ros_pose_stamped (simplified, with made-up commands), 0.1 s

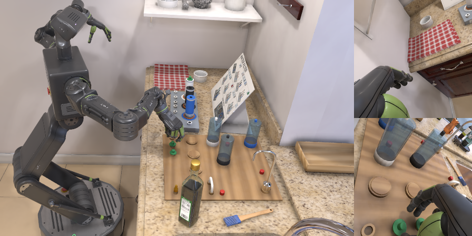R 419 -363 68, 0 1 -100, 62 -78 -1, 36, tips 15 21 125, 24 72 125, 6 72 125, -10 40 66, -21 40 59. L 259 403 251, 0 -1 -100, -100 0 0, 96, tips 15 12 123, 21 -106 124, 4 -106 125, -13 -107 122, -28 -104 102. Base. Camera -107 -1471 1022, 36 74 -57, 92 -39 7
right_pose: {position: {x: 0.4187, y: -0.3630, z: 0.0676}, orientation: {x: -0.944, y: -0.330, z: -0.002, w: 0.004}}
right_gripper: {position: 0.0360}
right_thumb: {thumb_x: 0.0152, thumb_y: 0.0213, thumb_z: 0.1246}
right_index: {index_x: 0.0239, index_y: 0.0725, index_z: 0.1255}
right_middle: {middle_x: 0.0063, middle_y: 0.0721, middle_z: 0.1253}
right_ring: {ring_x: -0.0098, ring_y: 0.0403, ring_z: 0.0661}
right_little: {little_x: -0.0210, little_y: 0.0395, little_z: 0.0595}
left_pose: {position: {x: 0.2594, y: 0.4035, z: 0.2509}, orientation: {x: 0.708, y: -0.706, z: 0.003, w: 0.001}}
left_gripper: {position: 0.0960}
left_thumb: {thumb_x: 0.0150, thumb_y: 0.0120, thumb_z: 0.1231}
left_index: {index_x: 0.0211, index_y: -0.1057, index_z: 0.1242}
left_middle: {middle_x: 0.0040, middle_y: -0.1062, middle_z: 0.1253}
left_ring: {ring_x: -0.0125, ring_y: -0.1069, ring_z: 0.1215}
left_little: {little_x: -0.0281, little_y: -0.1044, little_z: 0.1022}
base: {forward: 0.0000, left: 0.0000, turn_left: 0.000}

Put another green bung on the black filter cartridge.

right_pose: {position: {x: 0.4189, y: -0.3629, z: 0.0601}, orientation: {x: -0.942, y: -0.334, z: -0.002, w: -0.003}}
right_gripper: {position: 0.0288}
right_thumb: {thumb_x: 0.0152, thumb_y: 0.0273, thumb_z: 0.1246}
right_index: {index_x: 0.0239, index_y: 0.0675, index_z: 0.1255}
right_middle: {middle_x: 0.0063, middle_y: 0.0671, middle_z: 0.1253}
right_ring: {ring_x: -0.0099, ring_y: 0.0401, ring_z: 0.0656}
right_little: {little_x: -0.0214, little_y: 0.0395, little_z: 0.0588}
left_pose: {position: {x: 0.2593, y: 0.4033, z: 0.2508}, orientation: {x: 0.708, y: -0.706, z: 0.004, w: 0.002}}
